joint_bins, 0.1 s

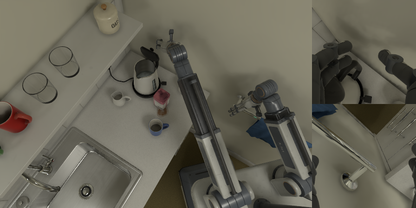R joints -14 114 6 0 -114 -76, 429 -73 1082, 0 0 -100, 0 100 0, 126, tips 0 -75 146, 12 74 147, -12 74 147. L joints 9 112 219 8 -63 70, 824 260 1234, 76 -1 -65, -13 -98 -14, 37, tips 0 29 145, 12 -24 146, -12 -25 147. Torso joints 646. Camera 143 467 2137, 37 -8 -93, -23 -97 0

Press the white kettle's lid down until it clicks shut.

128 128 128 128 128 128 255 128 128 128 128 128 128 128 128 128 131 127 129 135 129 128 57 128 127 128 128 129 128 128 129 128 128
